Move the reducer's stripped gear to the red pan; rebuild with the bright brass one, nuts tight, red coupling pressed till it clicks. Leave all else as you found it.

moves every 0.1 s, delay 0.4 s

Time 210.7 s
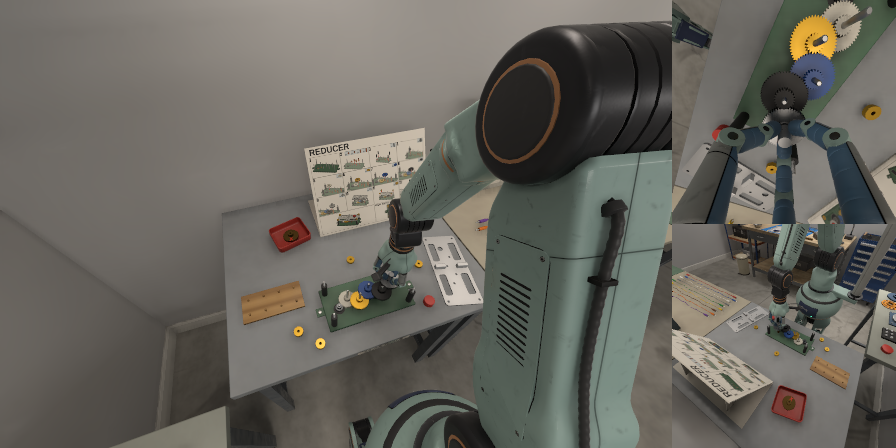C549 R538660339500600499470501595012t500487646i513507646m488507646e542521296

hold
hold
R500492500
R500483500t500494500i506503500m495503500
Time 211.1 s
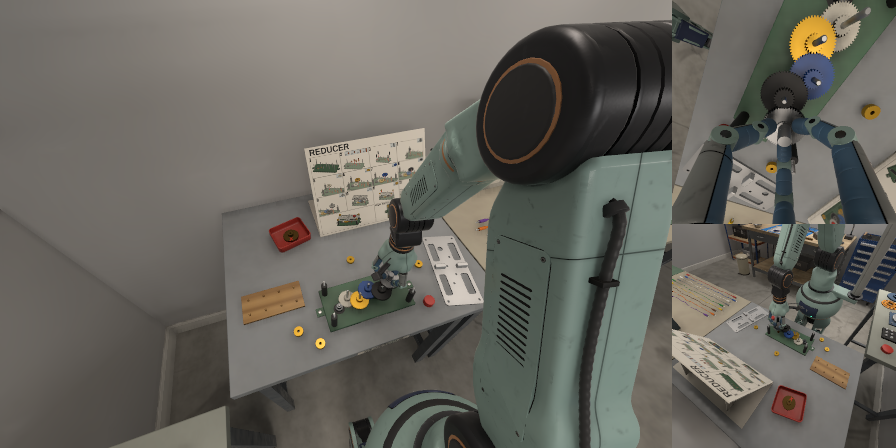C549 R538659339500600499470501595023t500481647i517510646m483510646e542521296

R501480499500496500500t500482500i516509500m484509500
R502481500500492500500t500471500i525514500m475514500
R506484502499487500500t500465500i531518500m469518500
R510487503499483500500t500463500i534519500m466519500
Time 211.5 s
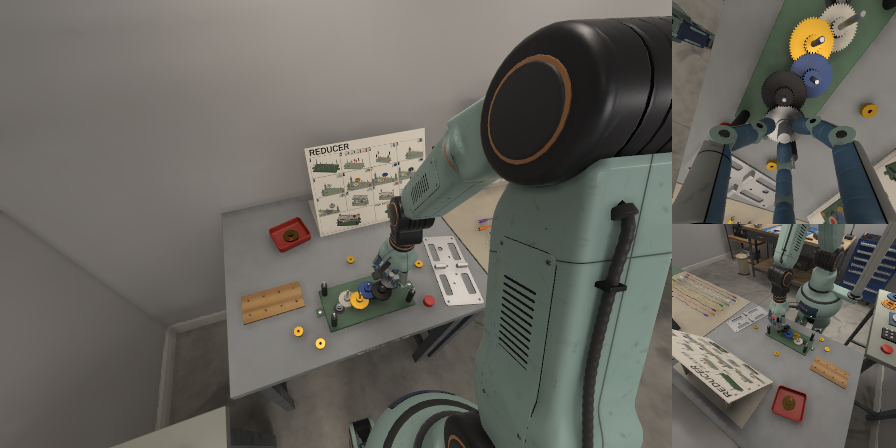C549 R538657339500600499470501595024t500480647i517510646m482510646e543521295

R516489503499482500500
R520491503499482500500t500486499
R523494505499482500500
R524496505499482500500
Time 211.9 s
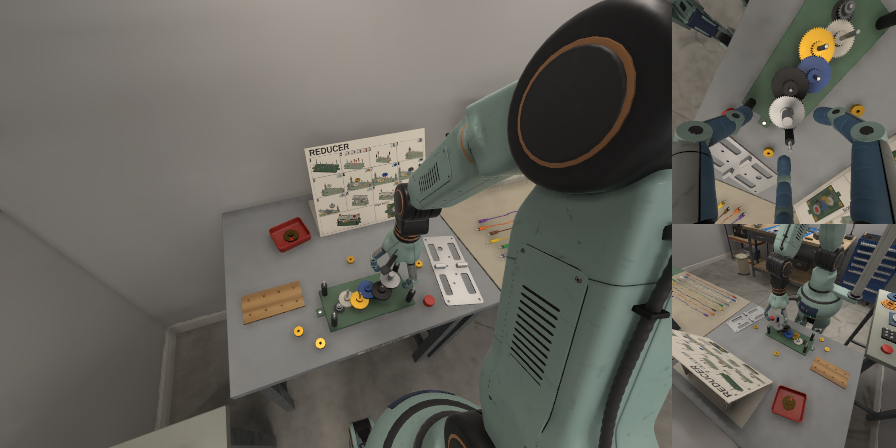C549 R540649339500600499456501590089t500446647i545526647m455526647e544517289

R524497505499482500500
R524499505499482500500
R525501505498481500500
R525502505499481500500
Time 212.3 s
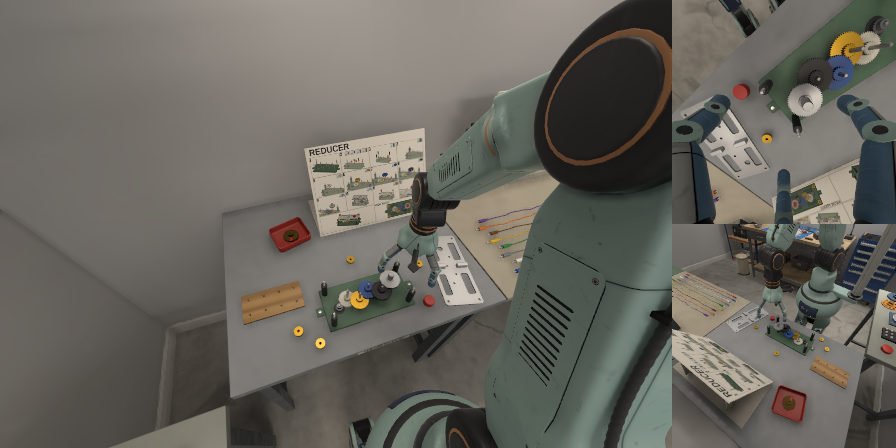C549 R549646341500600497433502574131t500426647i564536647m436536647e547516287

R524503505499482500500
R524505505499482501500
R524507504499482501500
R523507504499482500500
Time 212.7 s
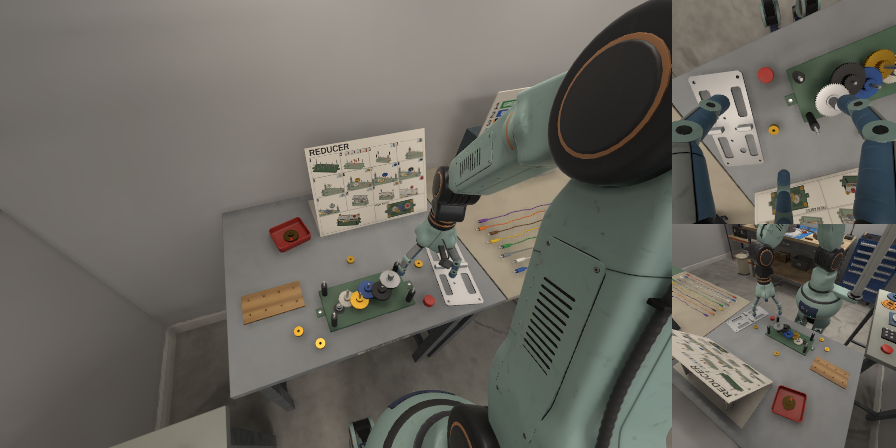C549 R561645343500600495413502549132t500426647i564537647m436537647e552517289

R522509505499482500500
R522510505499482501500
R522512504499482501500
R520513504500482501500
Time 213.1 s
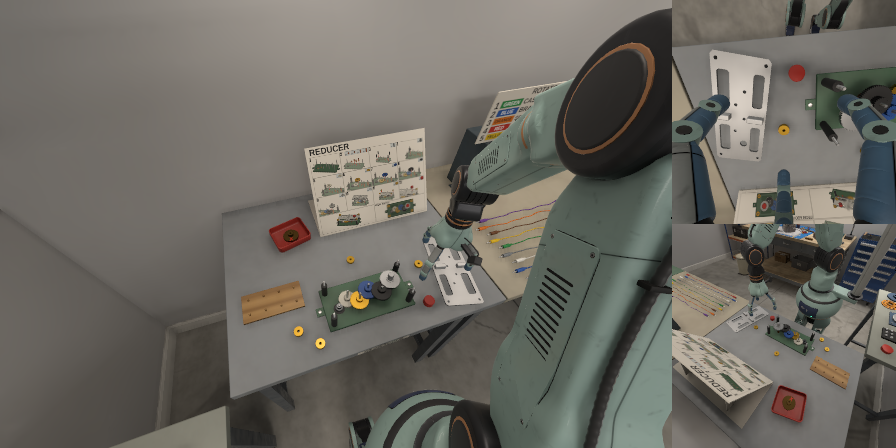C549 R570648345500600494403501526132t500426647i564537647m436537647e556519292

R519514504500482501500
R518516503499482501500
R516516504499482501500
R514516503499482501500
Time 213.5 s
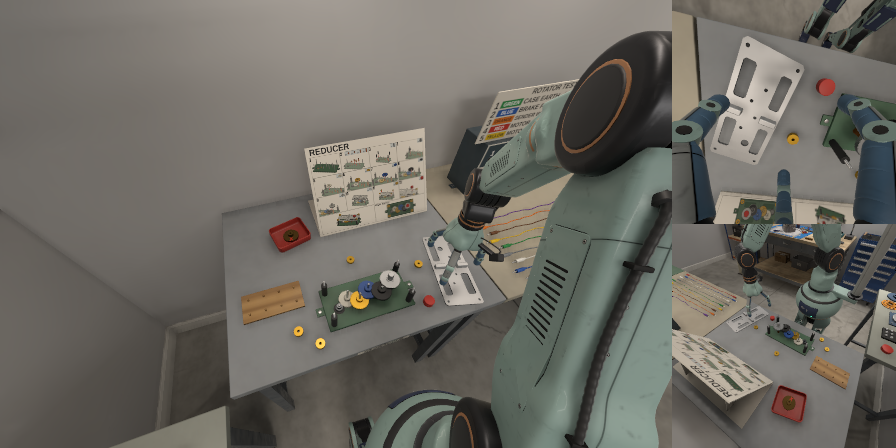C549 R580653347500600492400500498132t500426647i564537647m436537647e561523297

R512514502499482501500
R508513501499482501500
R505512501500486501500
R503510501500491501500
